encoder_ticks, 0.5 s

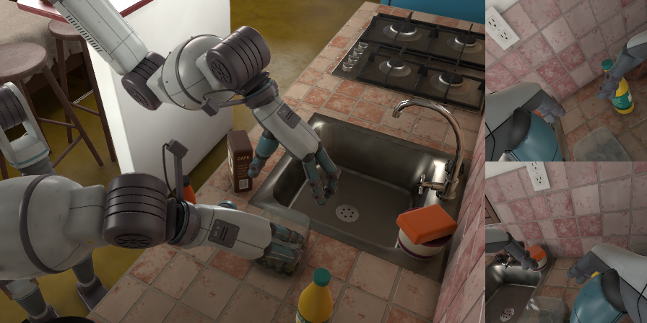R joints 51 5 -47 76 52 -55 39, 716 263 971, -28 63 -73, 94 34 -8, 119, tips 21 -14 152, 30 130 154, 6 130 155. L joints 27 22 -1 107 10 -92 22, 686 370 986, 0 0 -100, -94 -33 0, 119, tips 21 13 152, 30 -130 154, 6 -130 154. Torso joints 569. Camera 1048 -81 1559, -54 50 -67, 68 73 0
2623,2102,1508,2909,2645,1420,2487,119,21,-14,152,30,130,154,6,130,155,2359,2299,2041,3260,2159,1006,2298,119,21,13,152,30,-130,154,6,-130,154,569

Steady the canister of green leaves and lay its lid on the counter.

2571,2088,1528,2859,2738,1529,2352,119,21,-14,152,30,130,154,6,130,155,2352,2270,2018,3230,2110,1037,2335,119,21,13,152,30,-130,154,6,-130,154,569
